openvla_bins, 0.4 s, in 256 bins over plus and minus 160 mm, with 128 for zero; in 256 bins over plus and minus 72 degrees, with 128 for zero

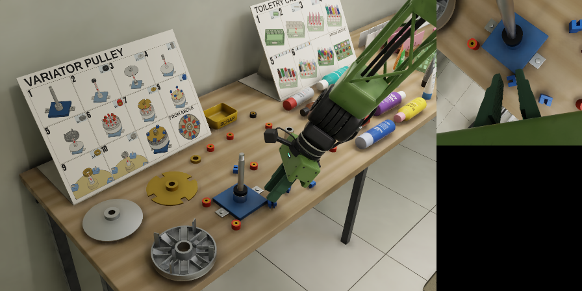R 112 112 990, -50 72 47, -7 -58 81, 22. Base. Camera 1495, 0 -82 -58

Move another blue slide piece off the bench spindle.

128 139 136 128 128 128 54 128 128 128
